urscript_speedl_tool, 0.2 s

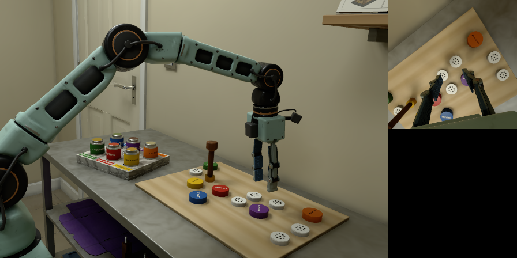R 212 362 885, 10 99 4, 34 0 -94, 61. Base. Camera 450, 1 25 97, 100 -5 0

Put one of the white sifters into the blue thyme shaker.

speedl(in_tool([0.101, 0.071, 0.088, -0.05, -0.02, 0.21]), a=5)
rq_move(142)
set_base([0.000, 0.000, 0.00])
